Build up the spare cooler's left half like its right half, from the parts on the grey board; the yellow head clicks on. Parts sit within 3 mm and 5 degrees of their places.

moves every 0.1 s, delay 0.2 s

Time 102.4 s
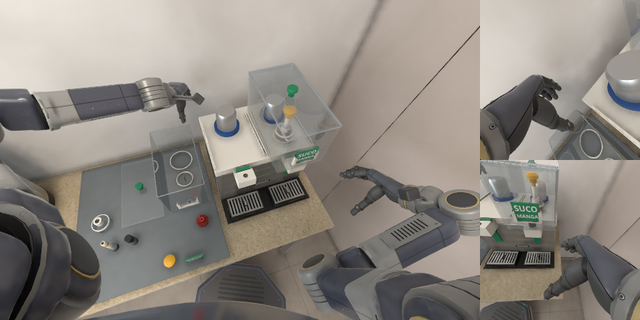C557 R580643311450587503505500600096t515488623i521606624m504606625r487607622l472604602e545632254 L450632386498598520496520402068t515499626i521406626m504425625r487422622l472419610e395557303 E506557

L464537507507484499500t500489500i500513500l500502500
L469534507506486499500t500487500i500513500e505536493
L476529506505489500500t500488500i500512500e507527497
L486520504503494501500t500495500i500502500m500501500
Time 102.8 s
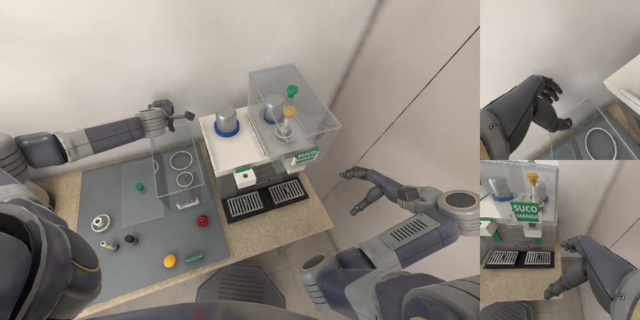C557 R580644311450587503505500600096t515488623i521606624m504606625r487607622l472604602e545632253 L434649389493595530520530407050t515489624i521419625m504429625r487428622l473425609e392577296 E506557

L495512501502497500500t501488498i500505499m500503499
L499505499501499500500t500499500i500500501m500499500
Lt500492499i500505500m500501500
Lt499502501i500501501m500498501
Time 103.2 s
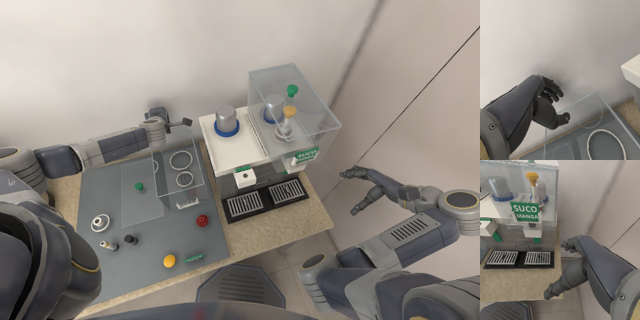C557 R580643311450587503505500600096t515488623i521606624m504606625r487607622l472604602e545632254 L428657391491594533528534410032t516476624i521428625m504431625r487428622l473426609e394585294 E506557

Li500501500
Lm500499500
hold
L501498500
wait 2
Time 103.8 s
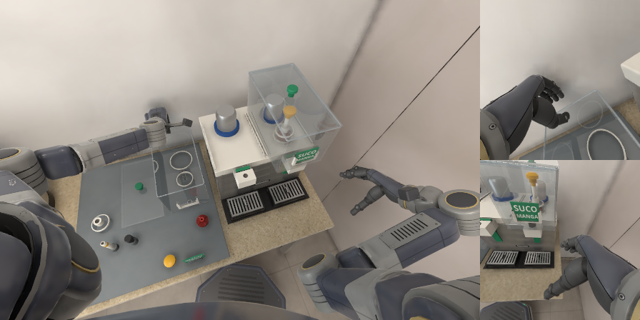C557 R580643311450587503505500600096t515488623i521606624m504606625r487607622l472604602e545632254 L428657391490594533528534410033t515477625i521429626m504429625r487428622l473426609e394586294 E506557

hold
L500503499
L500507500
L501513500500499500500
L501517500
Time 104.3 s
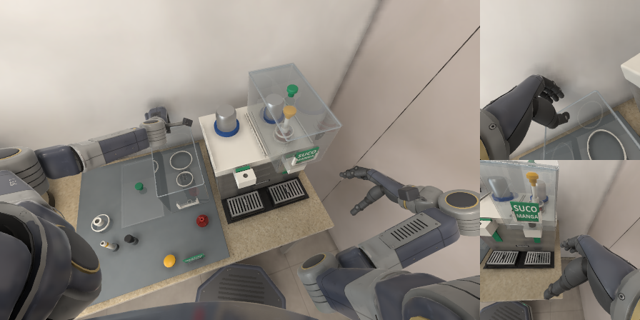C557 R580643311450587503505500600096t515488623i521606624m504606625r487607622l472604602e545632254 L428658391490594533528534410033t515477625i521429626m504429625r487428622l473426609e394586295 E506557

L500518498e508509503
L501516496499500500500
L502510493496500499500
L503505490493500498500
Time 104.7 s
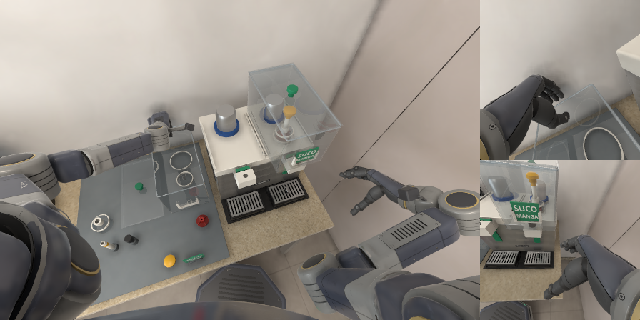C557 R580643311450587503505500600096t515488623i521606624m504606625r487607622l472604602e545632254 L428665391490594532529534410033t515477625i521429626m504429625r487428622l473426609e397590295 E506557

L504501488488500496500
L504500487484500495500
L504500490482500494500r500502499
L503501493481500494500
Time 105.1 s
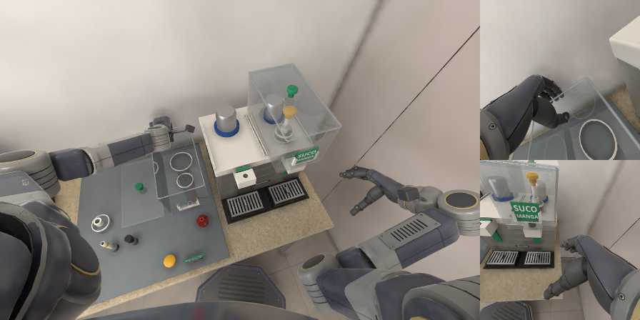C557 R580644311450587503505500600096t515488623i521606624m504606625r487607622l472604602e545632254 L429668388493597522530523407035t515477625i521428626m504428625r487427622l473426609e397588296 E506557

L502501495482500494500m500502500
L502501496483500494500e511489515
L502501497486500495500i500502500r501501500
L502500498491500496500
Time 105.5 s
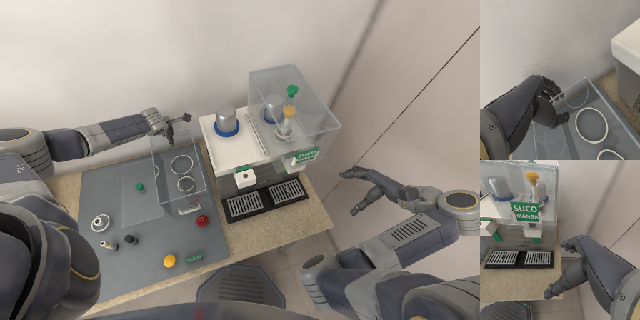C557 R580644311450587503505500600096t515488623i521606624m504606625r487607622l472604602e545632253 L430669384501600495530495405035t515478625i521428626m504428625r487428621l473426609e399580302 E506557

L501500497i500502499r500500501
Lr500499500
hold
hold
